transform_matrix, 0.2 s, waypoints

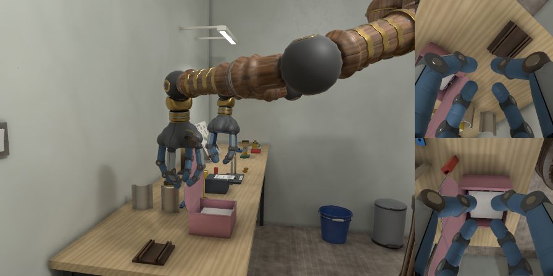R 697 -135 240, 5 16 -99, -73 68 8, 35, tips 0 -27 179, 27 0 179, 0 27 179, -27 0 179. L 754 234 250, 1 -10 -100, 14 99 -9, 34, tips 0 27 179, 27 0 179, 0 -27 179, -31 0 179. Base. Camera 475 1147 514, 21 -97 -14, -98 -21 0
right matrix: -0.687 -0.725 0.046 0.697 -0.712 0.684 0.158 -0.135 -0.146 0.076 -0.986 0.240; gripper: 0.035; thumb: 0.000 -0.027 0.179; index: 0.027 0.000 0.179; middle: 0.000 0.027 0.179; ring: -0.027 0.000 0.179
left matrix: -0.990 0.137 0.007 0.754 0.136 0.986 -0.096 0.234 -0.020 -0.094 -0.995 0.250; gripper: 0.034; thumb: 0.000 0.027 0.179; index: 0.027 0.000 0.179; middle: 0.000 -0.027 0.179; ring: -0.031 0.000 0.179
base: 0.000 0.000 0.000

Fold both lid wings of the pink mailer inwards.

right matrix: -0.692 -0.720 -0.054 0.740 -0.715 0.673 0.189 -0.154 -0.099 0.170 -0.981 0.247; thumb: 0.000 -0.028 0.179; ring: -0.027 0.001 0.179
left matrix: -0.933 0.356 -0.048 0.764 0.359 0.922 -0.144 0.196 -0.007 -0.152 -0.988 0.251; gripper: 0.035; ring: -0.027 0.000 0.179
base: 0.000 0.000 0.001
